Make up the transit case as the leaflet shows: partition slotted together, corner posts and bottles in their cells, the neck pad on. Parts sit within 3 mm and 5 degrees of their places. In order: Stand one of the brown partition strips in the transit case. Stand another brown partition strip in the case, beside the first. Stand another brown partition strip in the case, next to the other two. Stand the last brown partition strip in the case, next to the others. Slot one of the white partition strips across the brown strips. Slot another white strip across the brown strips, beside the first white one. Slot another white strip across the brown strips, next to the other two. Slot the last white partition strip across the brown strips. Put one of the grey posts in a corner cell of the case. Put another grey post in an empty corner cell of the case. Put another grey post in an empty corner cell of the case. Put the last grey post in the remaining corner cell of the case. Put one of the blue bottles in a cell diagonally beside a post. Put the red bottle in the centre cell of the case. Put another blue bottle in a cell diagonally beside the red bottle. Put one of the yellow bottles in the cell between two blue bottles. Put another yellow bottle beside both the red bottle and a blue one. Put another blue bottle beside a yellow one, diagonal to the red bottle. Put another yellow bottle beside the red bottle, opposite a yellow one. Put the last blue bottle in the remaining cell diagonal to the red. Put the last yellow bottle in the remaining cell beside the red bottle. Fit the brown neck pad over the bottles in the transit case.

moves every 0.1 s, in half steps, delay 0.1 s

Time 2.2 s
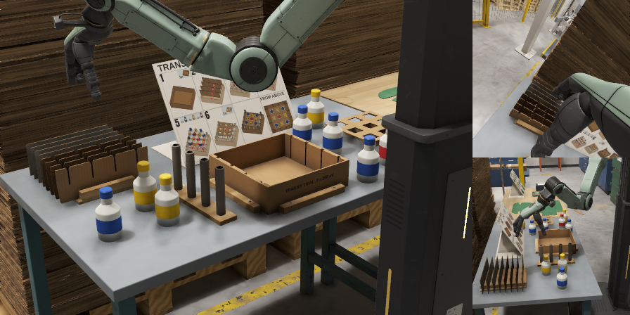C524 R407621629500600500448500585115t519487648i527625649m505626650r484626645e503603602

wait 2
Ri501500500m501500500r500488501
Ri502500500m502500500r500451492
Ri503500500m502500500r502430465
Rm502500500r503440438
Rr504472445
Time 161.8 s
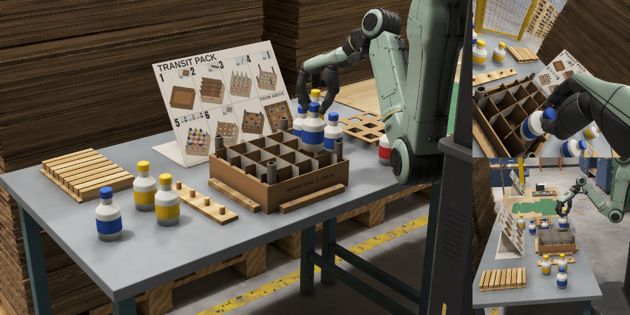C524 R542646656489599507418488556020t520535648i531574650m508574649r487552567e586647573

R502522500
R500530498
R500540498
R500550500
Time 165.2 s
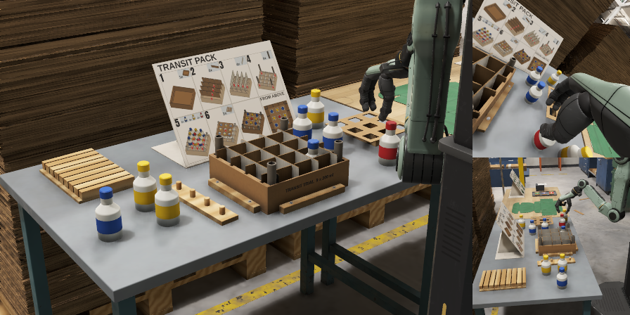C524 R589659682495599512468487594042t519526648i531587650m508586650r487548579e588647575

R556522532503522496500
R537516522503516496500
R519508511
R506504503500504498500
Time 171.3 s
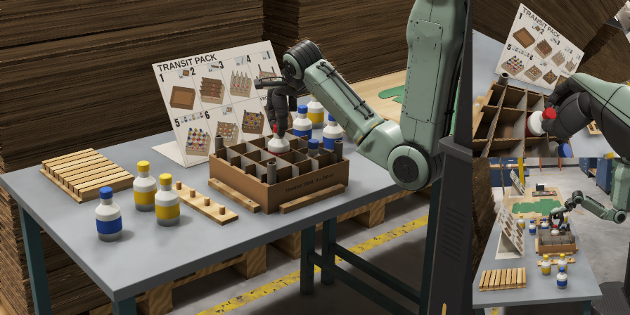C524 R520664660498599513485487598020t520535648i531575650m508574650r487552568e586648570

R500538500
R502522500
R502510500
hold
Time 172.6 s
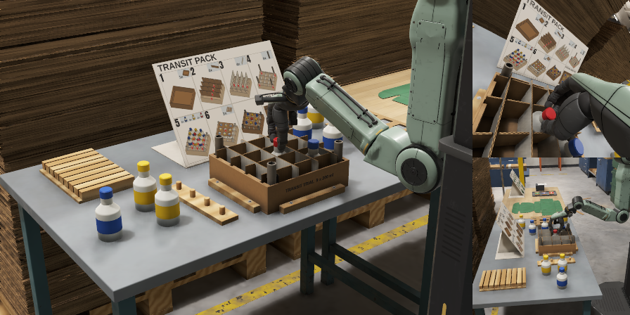C524 R520669660498599513485487598026t519532648i531578650m508577650r487552568e588647568

R500478500t500490500i500509500m500511499r500497507
R500458500t500494500r500497508
R509442509500502498500t500498500m500503500r500499507
R521436523t500501500r500500505
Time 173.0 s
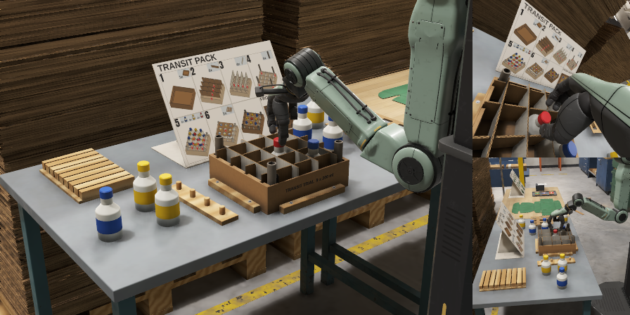C524 R521661660498599513486487598043t519524648i531587650m508587650r487549576e586647570

R539458548500504500500
R559486569r500500502
R568498577500504500500
R568502577
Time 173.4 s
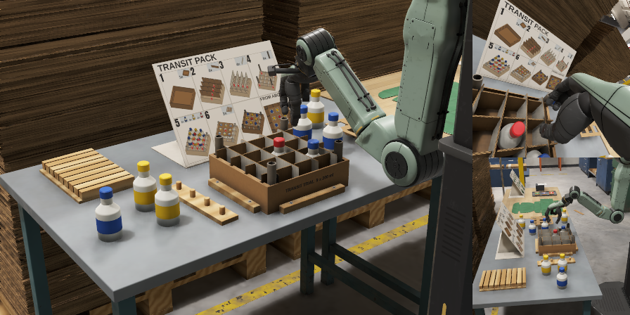C524 R533655674498599513488487598042t519525648i531587650m508587650r487549579e582647576

R566502576502504498500
R568504575502504498500
R566508574502504500500
R566514574502506500500
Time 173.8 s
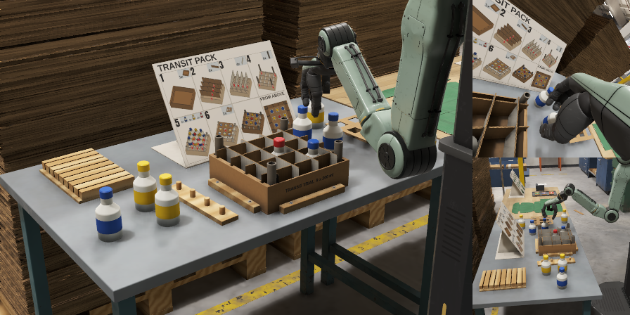C524 R548657691498599513490487599042t519525648i531587650m508587650r487549579e582646584

R562520572
R557526565502504498500
R543524551
R529516535
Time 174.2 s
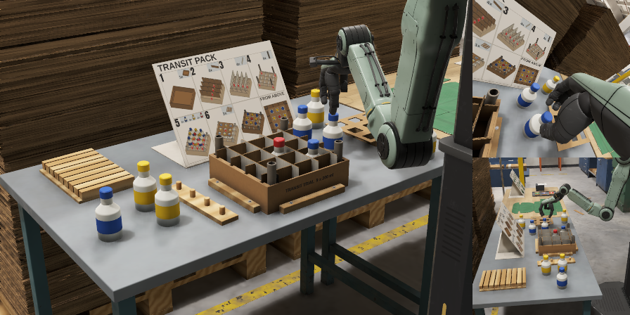C524 R560661705499599513493487599042t519525648i531587650m508587650r487549579e583645591

R514508516
hold
hold
hold
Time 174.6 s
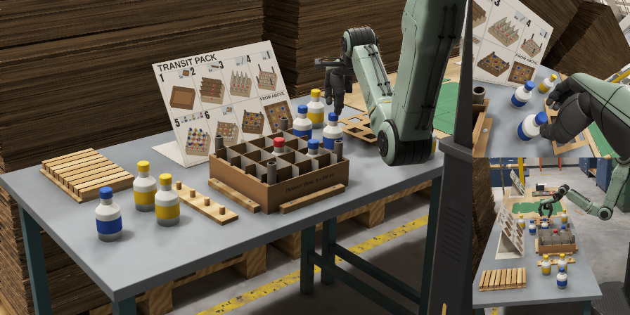C524 R562662707499599514493486599042t519525648i531587650m508587650r487549579e583645592

hold
R497512504500502500500t500503500i500496500m500496500
R497524506t500504500i500495500m500495500
R497528504t500504500i500495500m500495500
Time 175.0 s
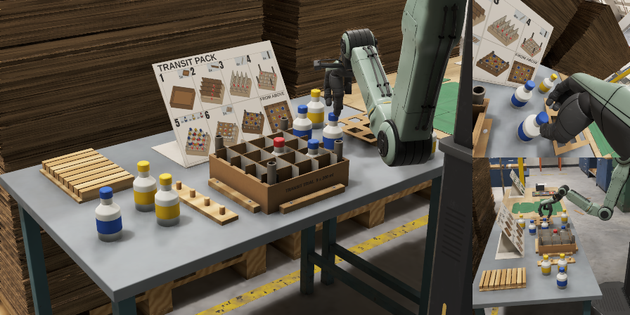C524 R562665708500599514494486599037t520528648i531584650m508583650r487549579e583645592

R498528502t500504500i500495500m500495500
R500526500t500503500i500495500m500495500
R500520500t500503500i500495500m500495500
R500512498t500503500i500494500m500494500
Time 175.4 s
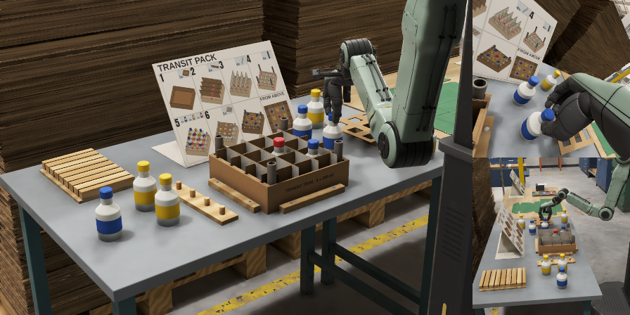C524 R561670708500599514494486599027t520531648i531578650m508577650r487549579e583645590

Rt500504500i500494500m500495500
Ri499500500m500494500
R500500500t500504499i499498499m500498499
Rt501511497i499494498m500496497r500500497
